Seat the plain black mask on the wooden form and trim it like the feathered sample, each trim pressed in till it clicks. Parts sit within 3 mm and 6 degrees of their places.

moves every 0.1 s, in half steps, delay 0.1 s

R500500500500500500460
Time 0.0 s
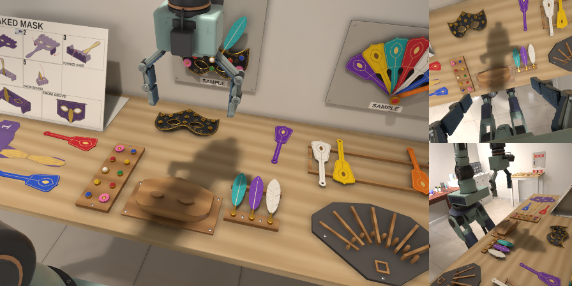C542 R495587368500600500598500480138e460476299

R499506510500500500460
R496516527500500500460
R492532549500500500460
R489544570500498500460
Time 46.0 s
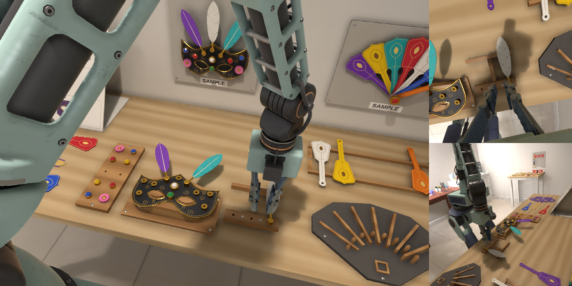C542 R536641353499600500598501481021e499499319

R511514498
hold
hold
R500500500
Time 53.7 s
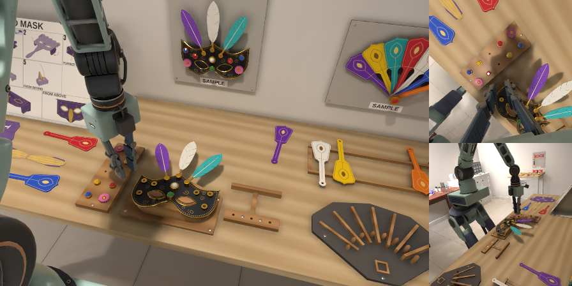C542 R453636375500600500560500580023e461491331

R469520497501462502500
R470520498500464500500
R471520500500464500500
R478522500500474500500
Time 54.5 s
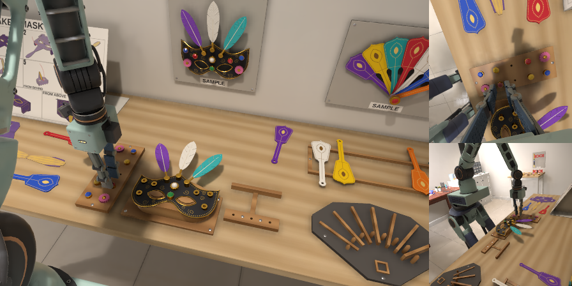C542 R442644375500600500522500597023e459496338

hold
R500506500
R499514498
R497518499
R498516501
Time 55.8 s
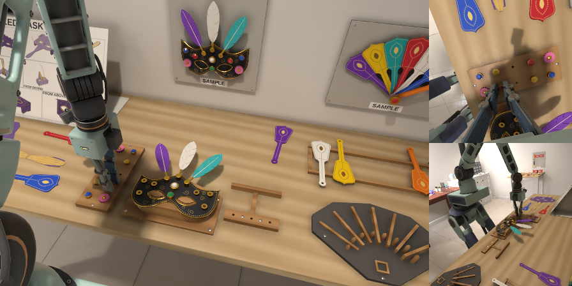C542 R442648375500600500522500597015e458499341

hold
hold
hold
R500488500
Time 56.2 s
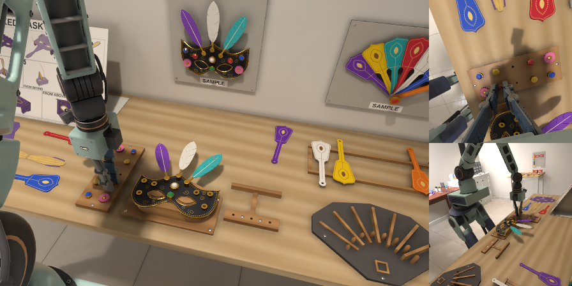C542 R442648375500600500522500597014e458499341

R500470500
R512448497
R532430493
R558432490
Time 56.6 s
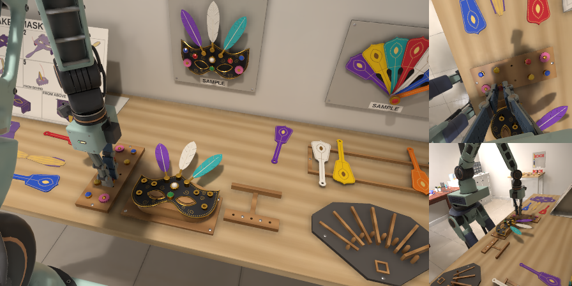C542 R443642374500600500522500597014e460495336

R585460484
R603486482
R610496482
R612500481
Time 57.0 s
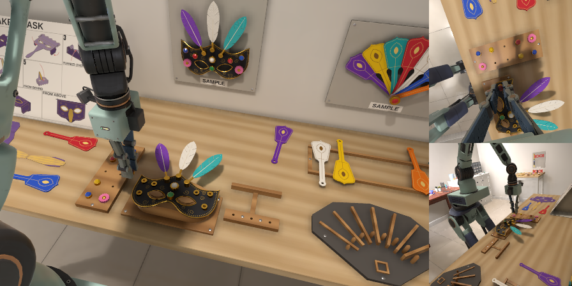C542 R460632371499600500522500597014e470489324

R609502480
R608502481
R602502483
R579510486
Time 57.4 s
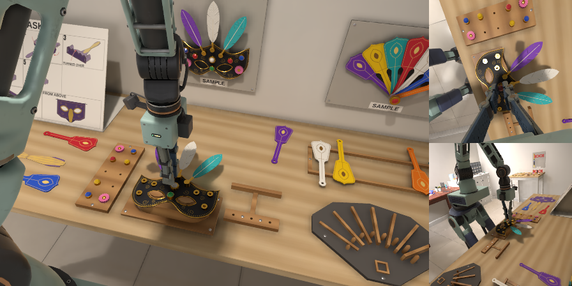C542 R484632367499600500522500597014e482489318

R549522491
R518524495
R504512499
hold
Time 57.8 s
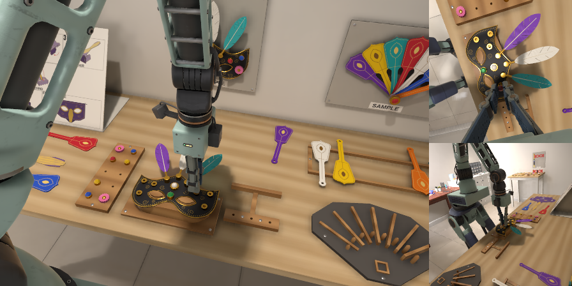C542 R496636365499600500522500597014e489492318

hold
R500506500
R499514498
R500516500
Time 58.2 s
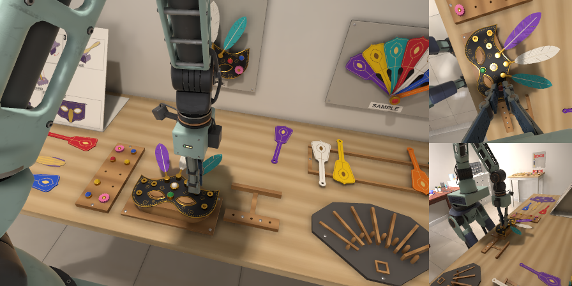C542 R496637365500600500522500597014e489493318

R500514500
R500514500
R500518500
R500522500
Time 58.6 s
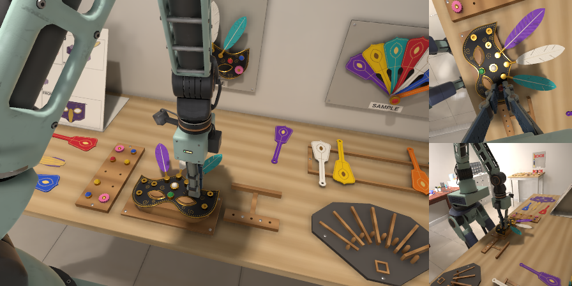C542 R496640365500600500522500597014e490494320

R500526500
hold
hold
R500514500
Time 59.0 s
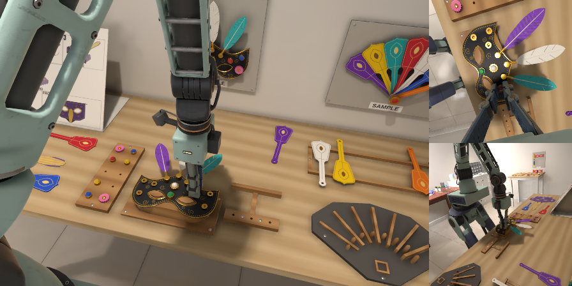C542 R496640365500600500522499597014e490494321

R500502500498500501510
R500500500500500500506
hold
R500498500
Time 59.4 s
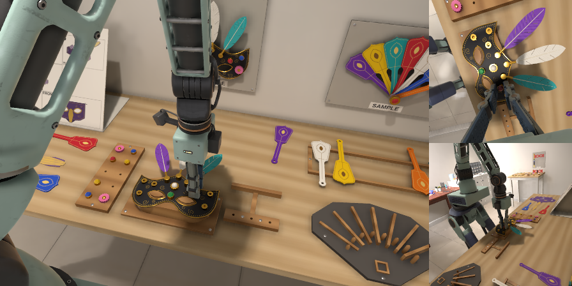C542 R496640365500600500522500597020e489494320

R500496500
R500482500
R494468502500500500503
R468468517
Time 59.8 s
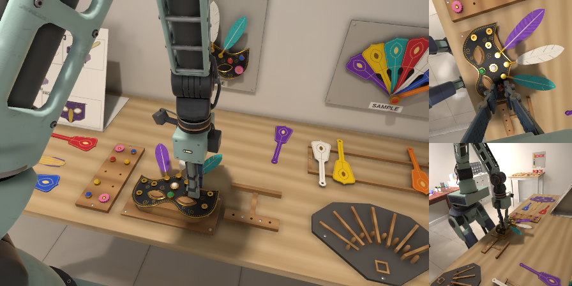C542 R496638365500600500522500597020e489493319

R437480535
R417492548
R409500551
R409504551
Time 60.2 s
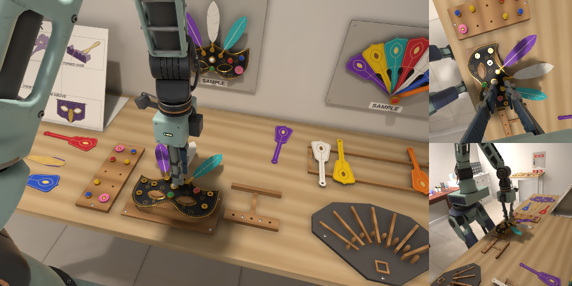C542 R484633371500600500522500597023e482491321

R407504552
R406504550
R406506550
R409516551
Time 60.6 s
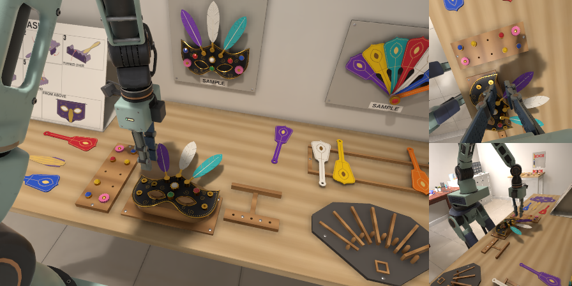C542 R464634382500600500522500597023e473494331

R409526551
R414532547
R426530540
R451528528
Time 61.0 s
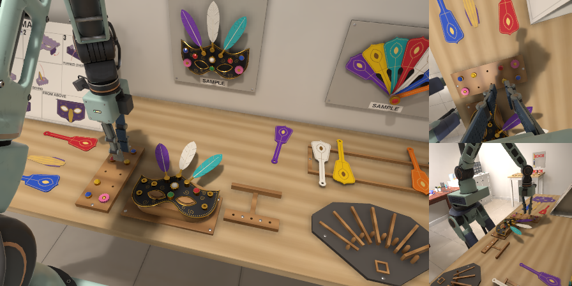C542 R444639393500600500522500597023e463501342

R472526516
R488516508
R497504502500498500500
hold
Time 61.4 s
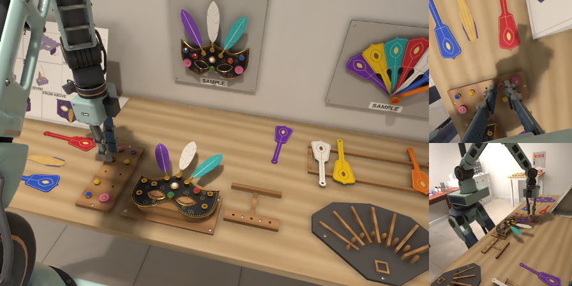C542 R436644397500600500522500597023e458506347

R502500499
hold
hold
R500508500
R502516499
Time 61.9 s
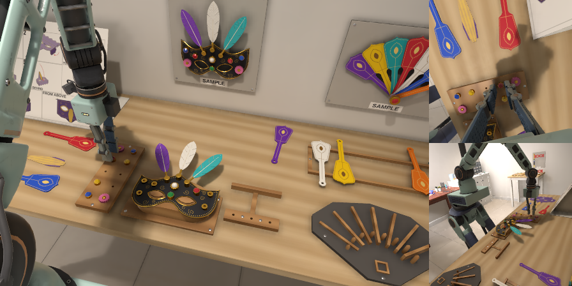C542 R437644397500600500522500598023e458506347

R500518500
R500516500
R501510502
R500506500
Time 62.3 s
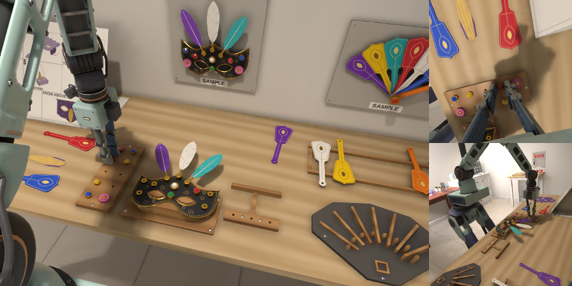C542 R437648397500600500522500598023e458508349

hold
hold
R500500500500502500477
hold
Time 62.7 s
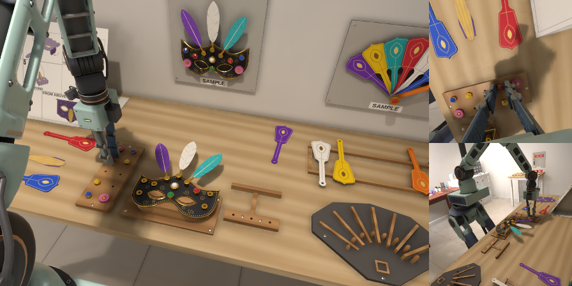C542 R437648397500600500522500598023e458508349

hold
hold
hold
hold
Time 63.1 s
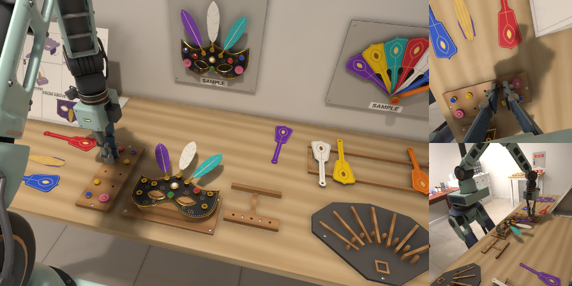C542 R437648397500600500523500597014e458508349

R500496500
R500482500
R505466497
R527454480
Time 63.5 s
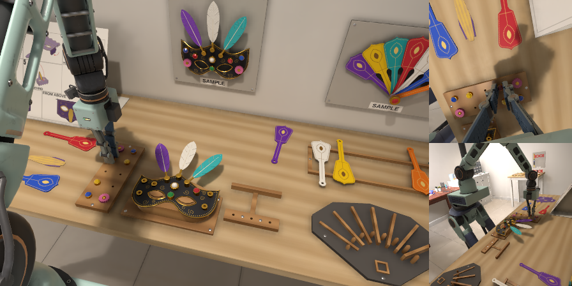C542 R437647397500600500523500597014e458507348

R552450459
R569452445
R573460440
R580474435
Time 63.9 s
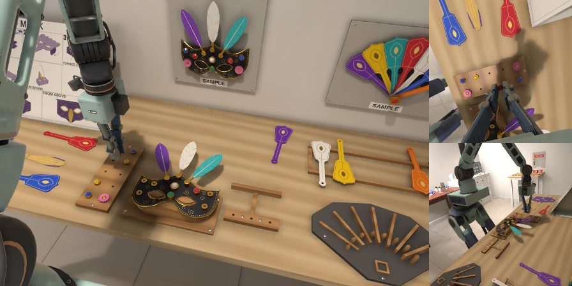C542 R446637390500600501523499597014e464497338

R581488434
R581498437
R571504444
R547516462500500500500
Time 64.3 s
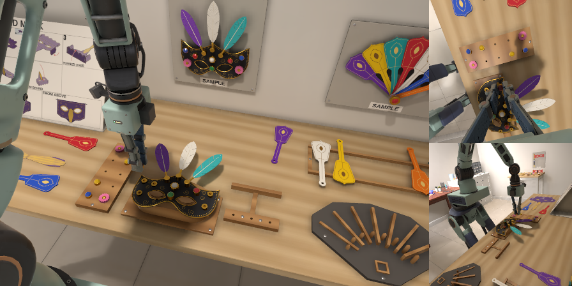C542 R464633376500600500523500597014e472490327

R524524482
R507518496
R500506500
hold
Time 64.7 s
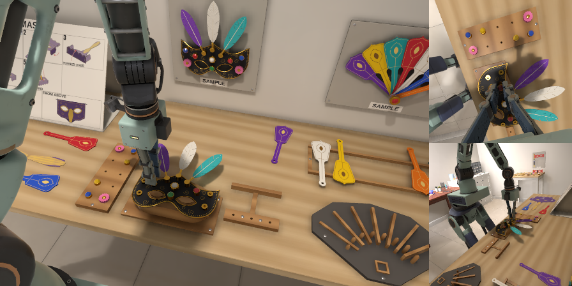C542 R470637370500600500523500597014e475491326

hold
R500504500
R500510500
R500512500500498500500
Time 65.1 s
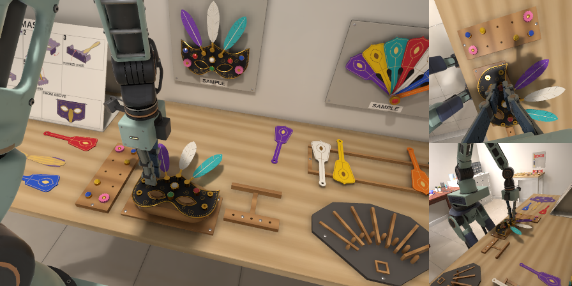C542 R470637370500600500523500597014e475491326

R500514500
R500516500
R500518500
R500520500
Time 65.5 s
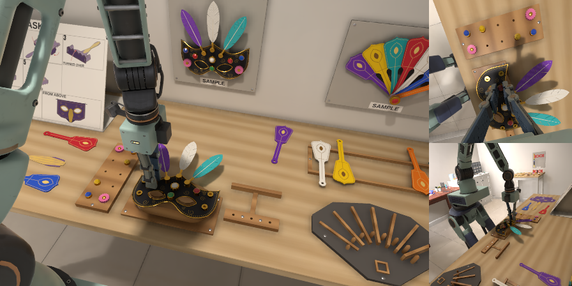C542 R470640370500600500522500598014e476493328

R500526500
hold
hold
R500512500
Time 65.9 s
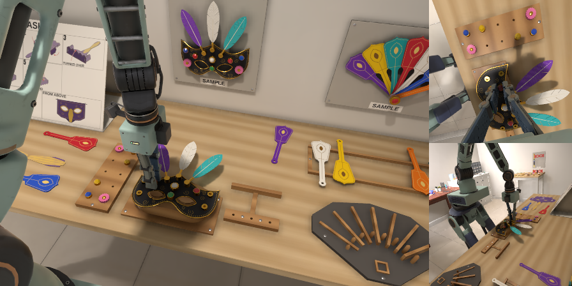C542 R470640370500600500522500598014e475493329

R500502500500500500510
R500500500500500500506
hold
hold
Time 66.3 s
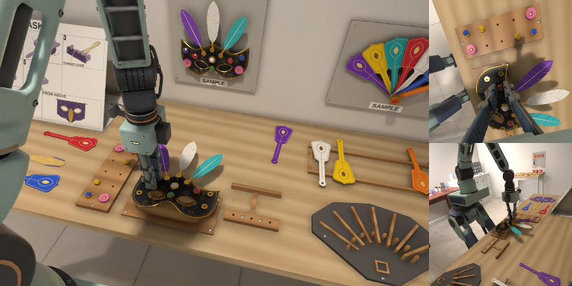C542 R470640370500600500522500598021e475493328

R502496499
R502482499
R498470504500500500503
R483470528
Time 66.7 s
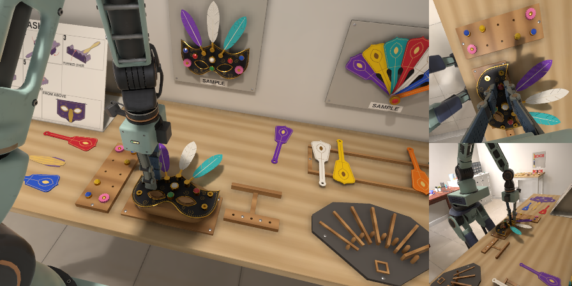C542 R470638370500600500522500598020e475492327

R467478555
R454490576
R448502585
R448514585
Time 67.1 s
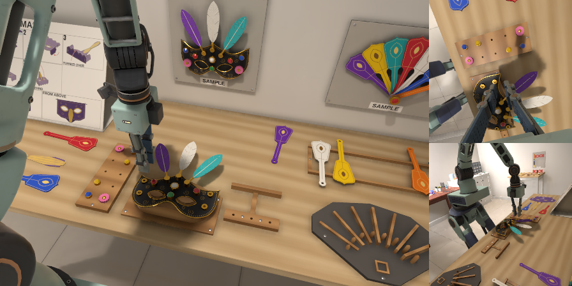C542 R465634378500600500522500598020e473493329

R450524584
R455532578
R459538568
R472536545
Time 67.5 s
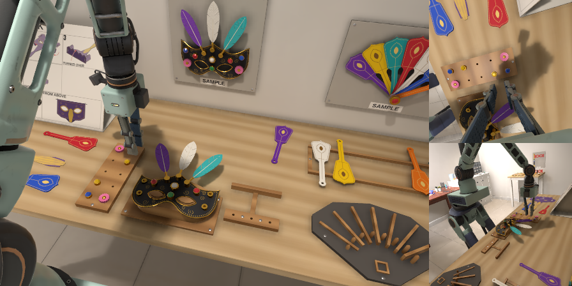C542 R453638399500600499522501598023e468503342

R487528523
R497516509
hold
hold
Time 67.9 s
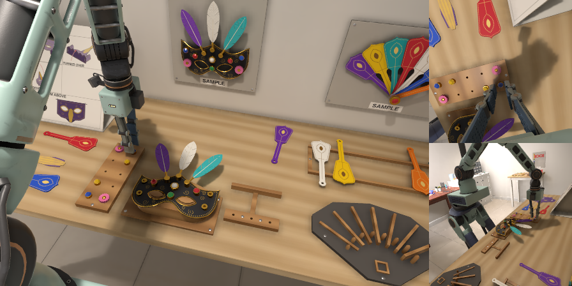C542 R449644405500600500522500598023e466509348

hold
R500508500
R500516500500502500500
R500518500
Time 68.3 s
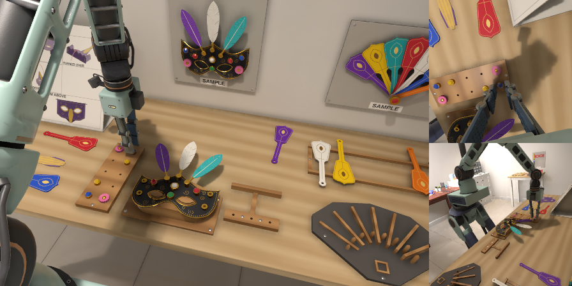C542 R449645405500600500522500598023e466510349

R500514500
R500510500
R500506500
hold
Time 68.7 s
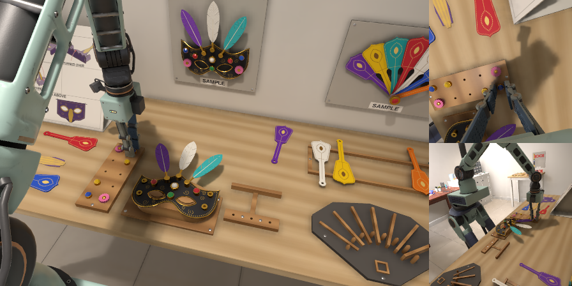C542 R449648405500600500523500597023e466511350

hold
R500500500500500500477
hold
hold
hold
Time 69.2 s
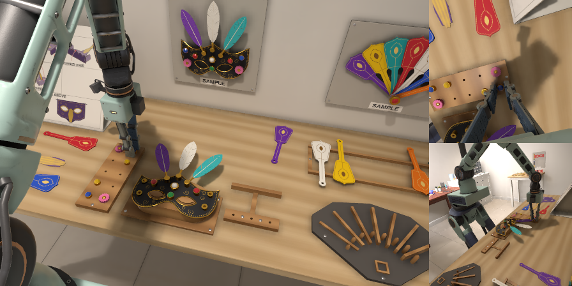C542 R449648405500600500523500597021e466512350

hold
hold
R500498500
R500484500
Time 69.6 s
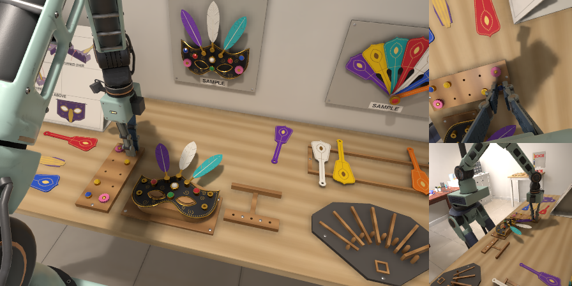C542 R449648405500600500523500597014e466512350

R503466498
R512442489
R526430481
R549442465
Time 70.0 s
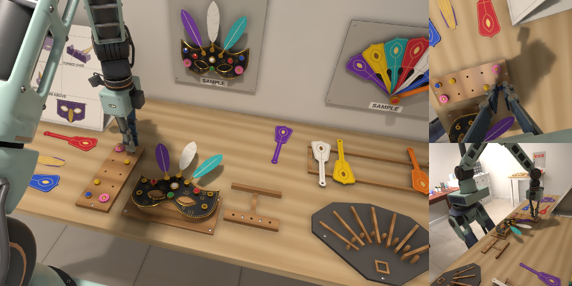C542 R450641404500600501523499597014e467507346

R568466450
R579486443
R583496440
R583502440
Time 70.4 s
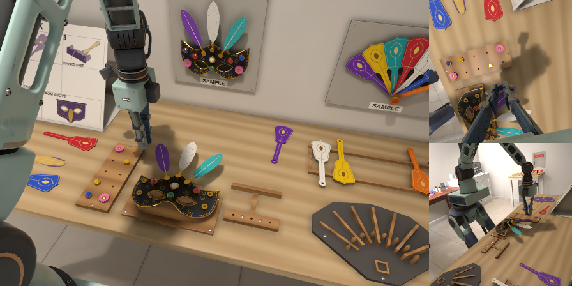C542 R464632395500600501523499597014e473498335

R584502439
R583500438
R582500439
R581500441
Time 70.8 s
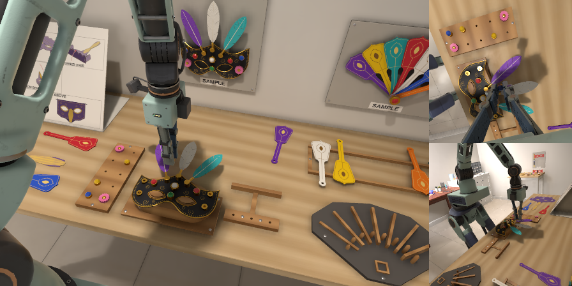C542 R482633381500600501523499597014e482494326

R583502440
R574508446
R563518454
R537526473
